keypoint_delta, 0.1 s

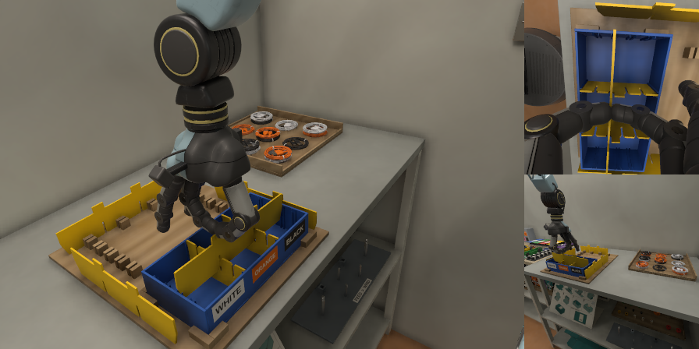R -89 361 469, -2 100 -4, -80 1 60, 0, tips 0 -11 159, 30 95 177, 0 7 161, -30 95 177. Base. Camera 1339, -3 49 87, 100 5 0

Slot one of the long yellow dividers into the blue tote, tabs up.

R500502499500500502500500502t500517487i500500500m500473479r500500500 B500500500
